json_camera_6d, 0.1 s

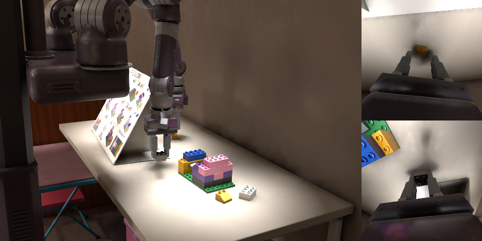R -65 104 1248, -4 94 33, -95 7 -32, 30. L -20 14 1520, -1 96 27, -12 -27 95, 51. Base. Camera 481, 2 -96 -27
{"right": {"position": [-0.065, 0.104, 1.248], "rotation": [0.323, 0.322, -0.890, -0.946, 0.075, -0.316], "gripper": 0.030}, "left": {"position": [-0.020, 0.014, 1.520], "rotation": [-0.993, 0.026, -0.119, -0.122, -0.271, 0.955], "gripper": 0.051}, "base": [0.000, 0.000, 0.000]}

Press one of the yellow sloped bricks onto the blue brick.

{"right": {"position": [-0.043, 0.080, 1.213], "rotation": [0.359, 0.293, -0.886, -0.933, 0.088, -0.349], "gripper": 0.021}, "left": {"position": [-0.020, 0.014, 1.519], "rotation": [-0.993, 0.026, -0.119, -0.122, -0.271, 0.955], "gripper": 0.051}, "base": [0.000, 0.000, 0.000]}
